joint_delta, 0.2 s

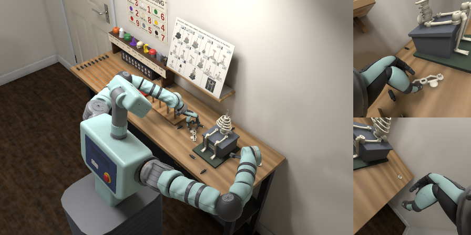R joints 51 105 -43 116 102 -54 41, 483 -386 190, -1 0 -100, 99 17 0, 17, tips 13 18 104, 13 61 105, 5 36 62. L joints 85 52 -91 88 95 -28 42, 572 75 43, -18 -34 -93, -89 46 0, 18, tips 13 -18 104, 13 -60 106, 6 -36 62. Torso joints 213. Base. Camera -436 -876 1409, 50 54 -68, 74 -67 1

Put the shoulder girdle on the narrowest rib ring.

R500500500500500500500501t500500500i500499500m500500500 L493481490499449514542501t500500500i500500500m500500500 B500500500
